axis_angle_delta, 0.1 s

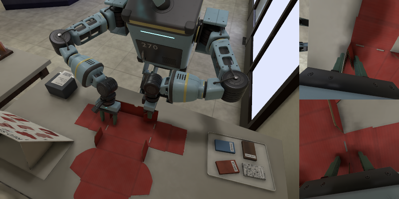R 511 -127 16, 21 1 -98, 3 -100 0, 56. L 422 69 58, 0 0 -100, 100 3 0, 30. Base. Camera 937 205 778, -63 -18 -76, -32 95 4

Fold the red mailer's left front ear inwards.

right position: 0.0 0.0 -1.2; rotation: -0.67 0.71 -0.20 0.3; gripper: 5.6
left position: 0.1 0.0 -0.1; rotation: -0.52 0.78 -0.34 0.2; gripper: 3.0
base: 0.0 0.0 0.0
